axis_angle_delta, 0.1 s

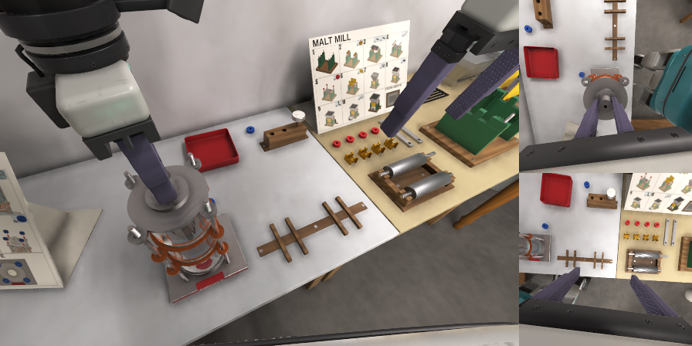R 404 -280 318, 13 4 -99, 26 -96 0, 120. L 330 115 284, 0 0 -100, -89 -46 0, 29. Base. Head -4 51. Camera 146 -5 524, 63 -4 -78, -7 -100 0

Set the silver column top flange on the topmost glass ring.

left position: 0.0 0.0 0.0; rotation: -0.36 -0.73 -0.58 0.1; gripper: 4.5
base: 0.0 0.0 0.0
